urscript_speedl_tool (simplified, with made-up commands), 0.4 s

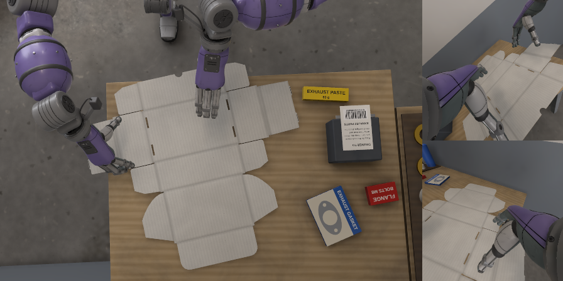R -225 1161 114, 38 89 25, 22 17 -96, 96, tips 15 -12 123, 21 106 124, 4 106 125, -13 107 122. L -17 1109 260, 0 100 0, 11 0 99, 96, tips 15 36 106, 21 -129 107, 4 -130 108, -13 -131 104. Base. Camera 2057, -1 99 10, 100 1 0

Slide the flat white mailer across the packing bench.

right: speedl(in_tool([-0.027, 0.027, 0.060, 0.01, -0.02, 0.00]), a=5)
right: rq_move(0)
right: set_thumb([0.000, 0.000, 0.000])
right: set_index([0.000, 0.000, 0.000])
right: set_middle([0.000, 0.000, 0.000])
right: set_ring([0.000, 0.000, 0.000])
left: speedl(in_tool([-0.112, -0.072, 0.014, 0.01, -0.01, 0.71]), a=5)
left: rq_move(0)
left: set_thumb([0.000, 0.000, 0.000])
left: set_index([0.000, 0.000, 0.000])
left: set_middle([0.000, 0.000, 0.000])
left: set_ring([0.000, 0.000, 0.000])
set_base([0.000, 0.000, 0.000])
